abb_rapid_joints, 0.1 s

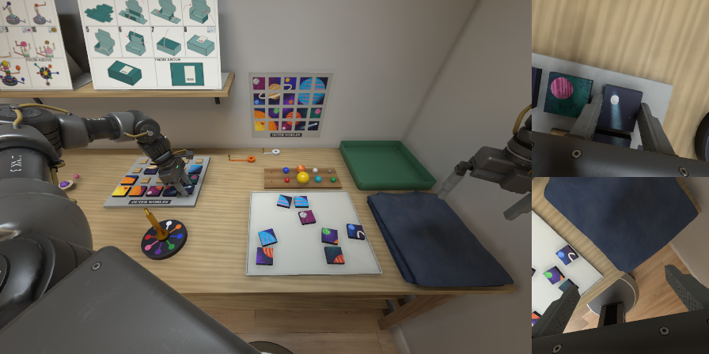R joints 125 20 -125 83 -72 35 149, 589 -232 271, 0 0 -100, 0 -100 0, 110. L joints 104 75 -126 86 -58 16 -138, 451 578 42, 12 -21 -97, -87 -49 0, 44. Torso joints 708. Base. Head 29 43. Camera 123 40 609, 64 35 -68, 48 -88 0
T_ROB_R: MoveAbsJ [124.5,19.8,-125.4,83.4,-71.8,34.6,149.0], vmax, fine, tool0;
T_ROB_R: g_MoveTo 110.0;
T_ROB_L: MoveAbsJ [103.8,74.9,-125.9,85.7,-58.4,15.7,-138.3], vmax, fine, tool0;
T_ROB_L: g_MoveTo 44.5;
Set_torso [707.8];
Set_base [0.0,0.0,0.0];
Set_head [28.6,43.0];

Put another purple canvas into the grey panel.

T_ROB_R: MoveAbsJ [124.5,19.6,-125.5,83.1,-71.8,34.7,148.9], vmax, fine, tool0;
T_ROB_L: MoveAbsJ [102.7,74.4,-126.1,85.0,-57.3,16.0,-138.9], vmax, fine, tool0;
T_ROB_L: g_MoveTo 56.5;
